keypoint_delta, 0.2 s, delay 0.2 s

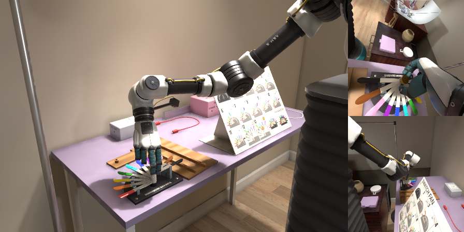R -68 436 756, -2 100 1, 23 1 -97, 34, tips 15 22 124, 23 72 125, 7 71 125, -10 40 66, -21 39 59. Base. Camera 508, 0 34 94, 100 1 0

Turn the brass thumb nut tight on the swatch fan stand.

R499499499467501481535500514t499499500i500500500m500500500r500500500l501500500 B500500500
